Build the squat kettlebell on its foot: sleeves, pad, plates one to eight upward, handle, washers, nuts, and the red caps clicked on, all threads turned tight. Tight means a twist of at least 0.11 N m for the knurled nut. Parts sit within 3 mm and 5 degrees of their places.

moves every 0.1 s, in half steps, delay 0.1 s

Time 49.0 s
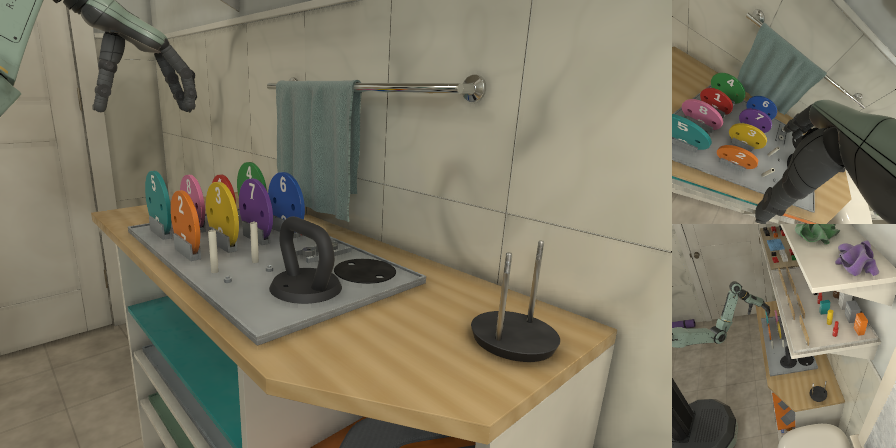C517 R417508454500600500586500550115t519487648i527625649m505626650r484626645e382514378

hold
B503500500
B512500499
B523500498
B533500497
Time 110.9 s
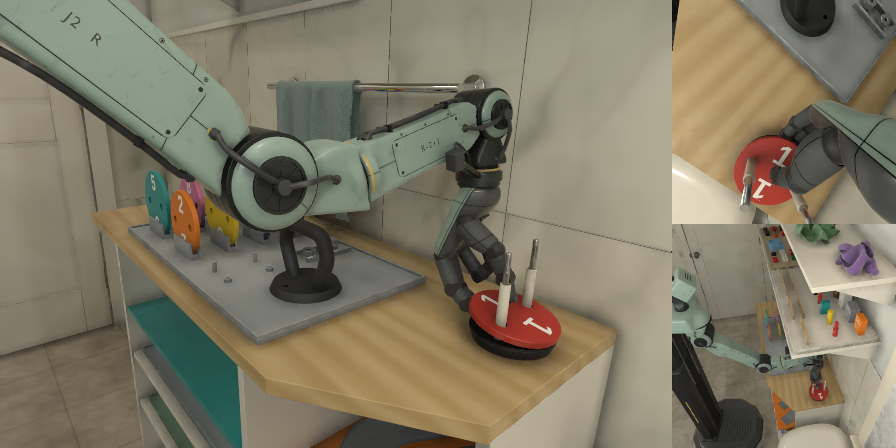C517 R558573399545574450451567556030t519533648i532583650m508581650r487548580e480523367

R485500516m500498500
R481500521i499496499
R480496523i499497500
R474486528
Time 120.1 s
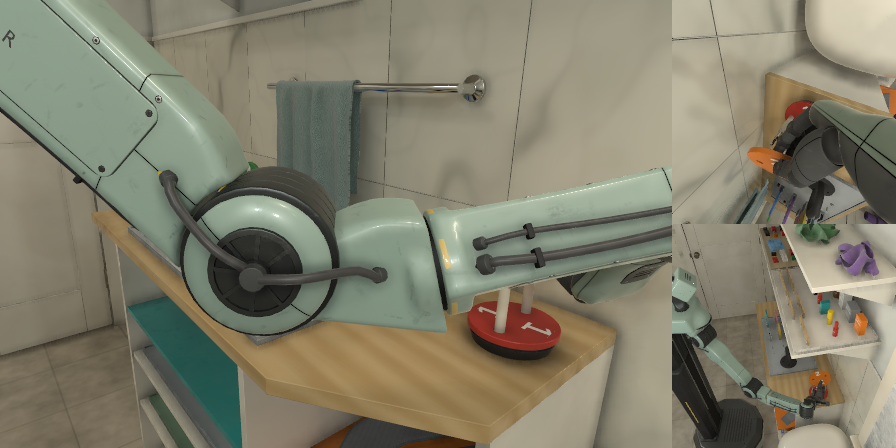C517 R570541383478492597513599511004t518543648i530565649m507567649r487552567e488527325

R500522506484498509500
R498520504491500505500
R496520501
R497520500
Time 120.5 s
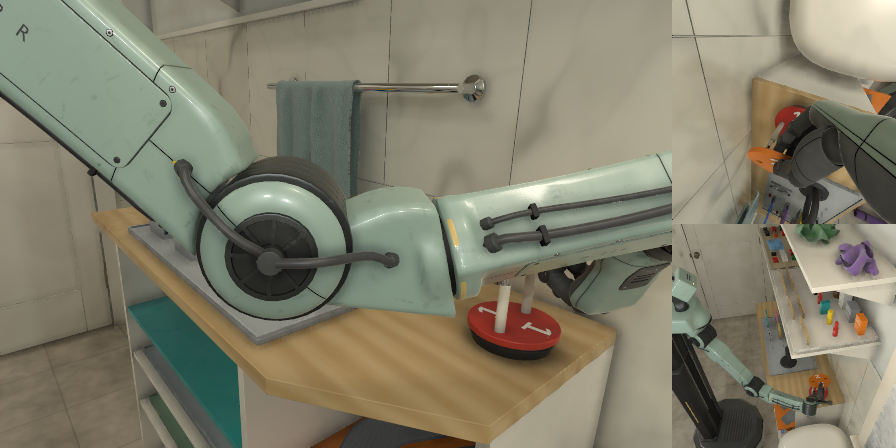C517 R570547384477503597509600499004t518543648i530565649m507567649r487552567e490525327

R497528500
R498534501
R497538503
R497532503501500502500
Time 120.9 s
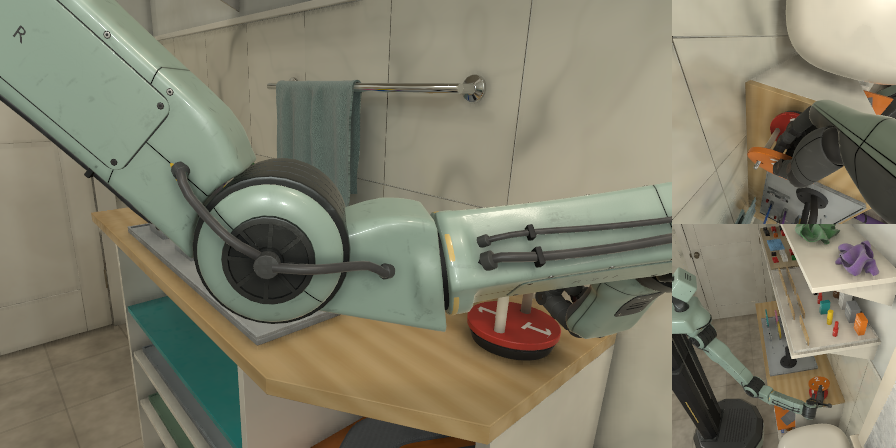C517 R570555384477503597508600499004t518543648i530565649m507567649r487552567e490526327

R496518501
hold
hold
Rt505537483i497486494
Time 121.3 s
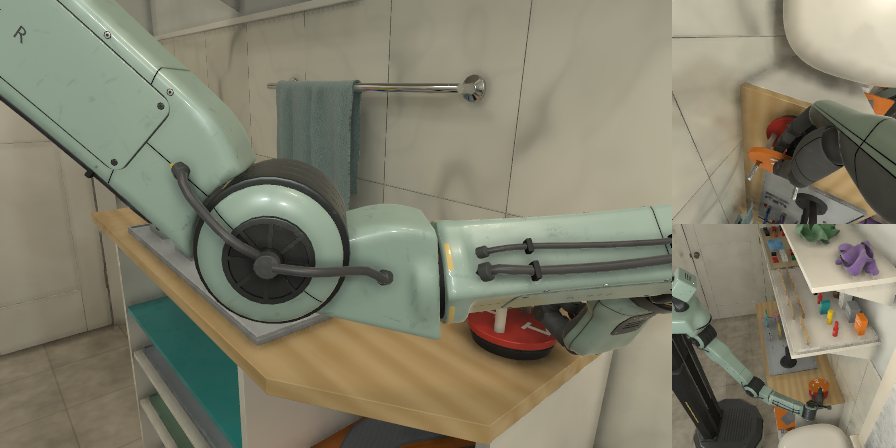C517 R570559384477503597508600499004t518543648i530565649m507567649r487552567e490526327

R497498503500500500500t503528489i498490496m500484493
R500498503486500499500t501510497i499496499m500494498
R501498502472502498500t499500500i501500500m499500500
R501500504466504497500t500499500i500501500m499500500
R498506507466502495500i500501500m499501500
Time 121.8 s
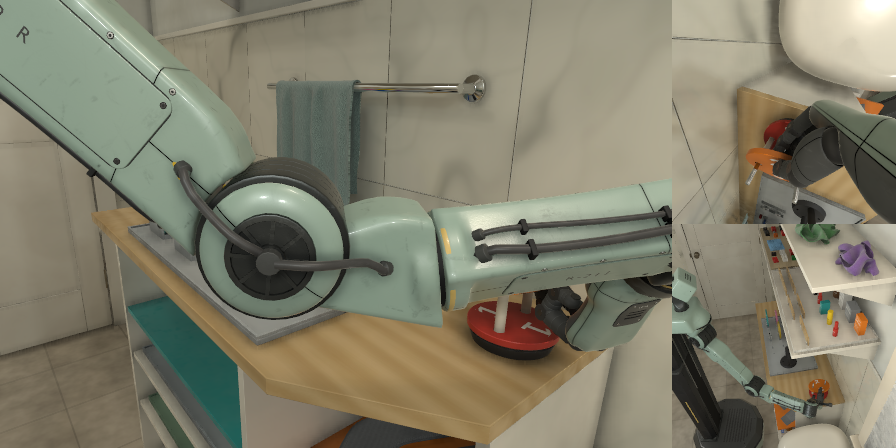C517 R570559384478515596510599487006t518541649i530566649m508568650r487552567e490526329

R498510510465502493500t500499500i500501500
R498512510465502493500t500497499i500503499m499503499
R496512511467502492500t500494500i500507500m500505499r500499503
R496512511467502492500t501493500i500513500m501508498r500499506
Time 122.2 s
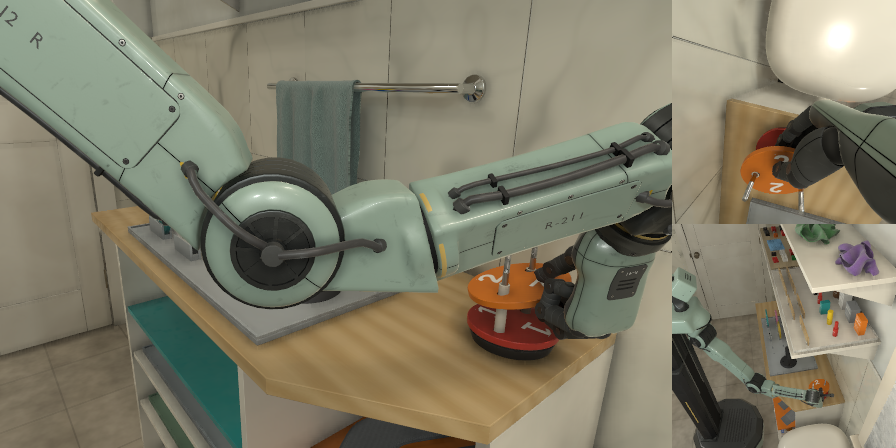C517 R570563385481543588515590459013t518539648i530569649m507573651r487552567e488527336

R496514511465502493500i500513500m501507498r500499506
R498516510465502493500i500509500m501503498r500499507
R498518507465502493500i500500501r500499506
R500516506468502493500t501500500i500496501m500496499r500498505
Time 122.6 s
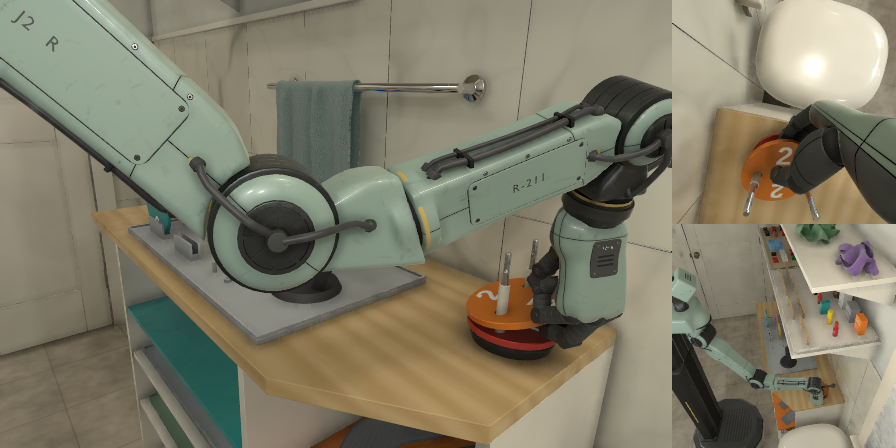C517 R570567387485563577519578440031t519533649i531583649m508584650r487550574e487527342

R503510503479502497500m500494498
R503506497491502502500i500493499m500494499
R507504489i500494499m500495499r500500501
R509500479i500495499m500496500
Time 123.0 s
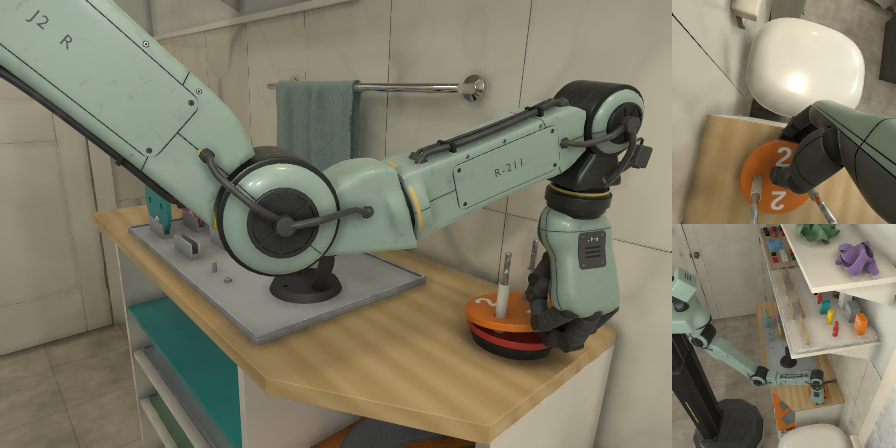C517 R570570387487574566519567428029t519533649i531581650m508581649r487548579e487526347

R510498475i499496499
R512496474i499496499
R515486469m500497499
R517476462499498498500
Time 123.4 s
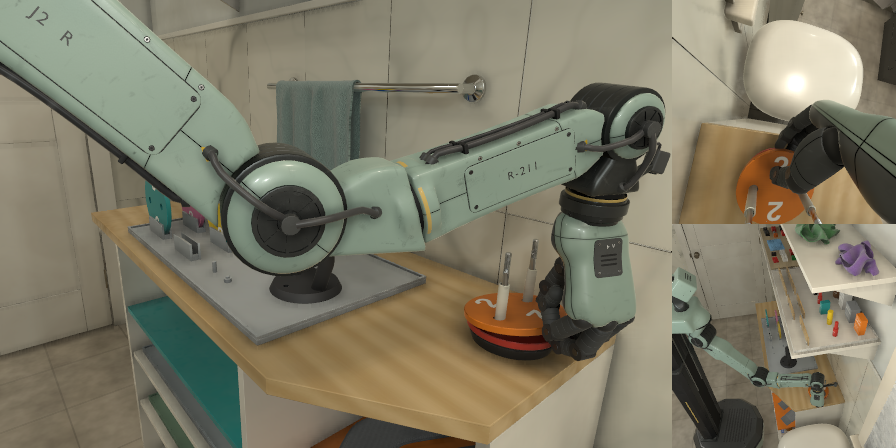C517 R573571382487574566518567428027t519533649i531578650m508580650r487549580e488525345

R513458473494490490500i500502501
R505446490489480478500m500501501
R489438515487472469500i500503501m500502501
R476434536484468463500
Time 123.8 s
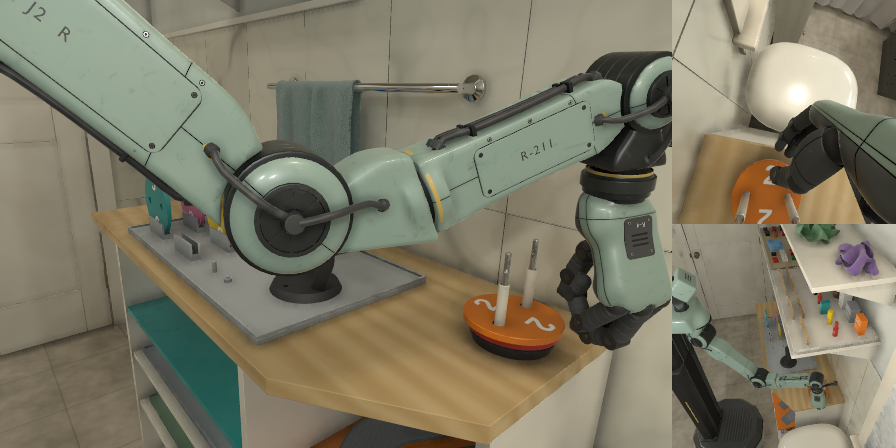C517 R576562376489578562530562427025t520533649i530577650m508577649r487549580e489525343

R463432553485466461500
R451434566487462461500
R436440579490462464500
R422450591490462467500
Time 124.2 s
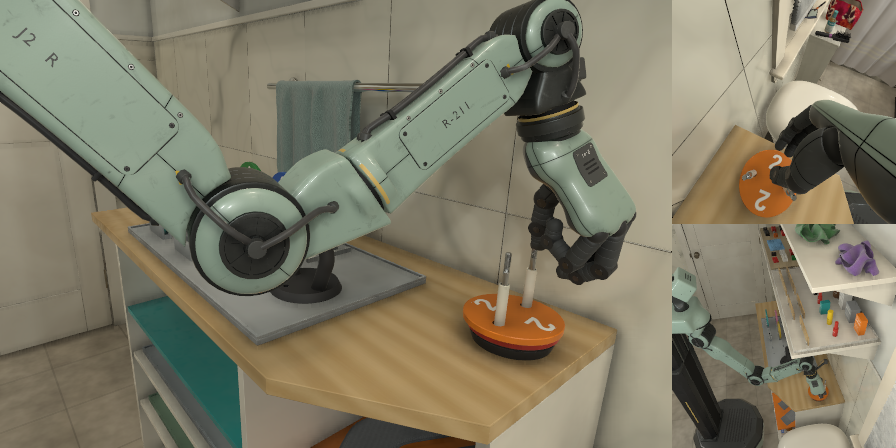C517 R567546388500587550567537436026t520533649i530579650m508579650r487549580e475534351

R410462598489462472500
R403472602489464481500
R400484602488466486500
R399492600488468489500
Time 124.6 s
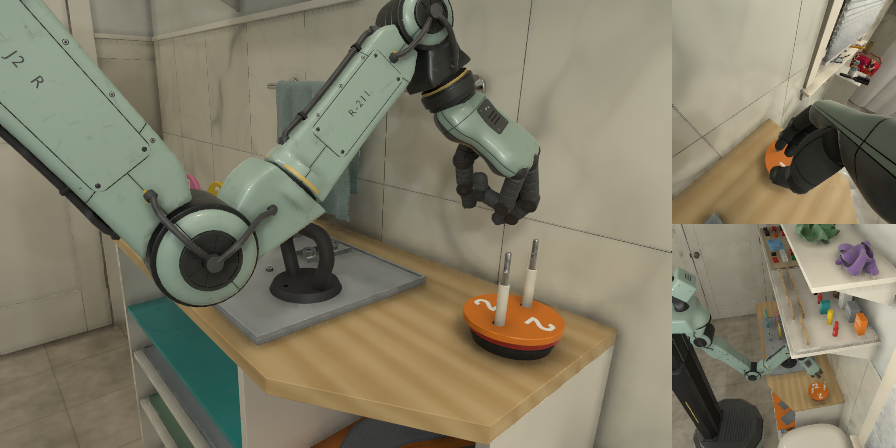C517 R550538406504590544586519453026t520533649i530579650m508579650r487549580e465539357

R399498597488470492500
R398498596486470493500
R395502593485468495500
R395504590486468496500
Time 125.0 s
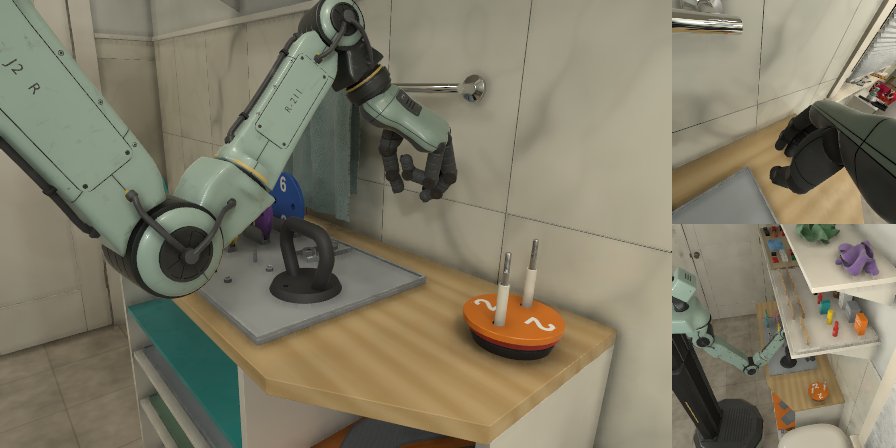C517 R528537428503594535596507473026t520533649i530579650m508579650r487549580e453541365

R393504587488466495500
R389502582488464495500
R386502579488464495500
R386502576489462493500
